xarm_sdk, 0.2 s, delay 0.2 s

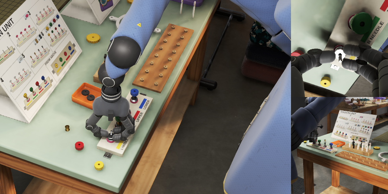R 538 238 897, 0 0 -100, -81 -58 0, 12, tips 0 -19 158, 15 15 160, -15 15 160. Base. Camera -86 1071 2071, 37 -62 -69, -82 -56 6
arm.set_servo_cartesian([537.7, 238.3, 897.1, 179.9, -0.1, -54.5])
arm.set_gripper_position(65)
arm.move_thumb(0.0, -18.8, 158.4)
arm.move_index(15.2, 15.5, 160.0)
arm.move_middle(-15.2, 15.5, 159.9)
base.move(0.0, 0.0, 0.0)

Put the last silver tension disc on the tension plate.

arm.set_servo_cartesian([537.9, 238.3, 890.3, 179.9, -0.1, -54.5])
arm.set_gripper_position(0)
arm.move_thumb(0.0, -13.8, 155.5)
arm.move_index(15.2, 11.5, 158.0)
arm.move_middle(-15.2, 11.5, 158.0)
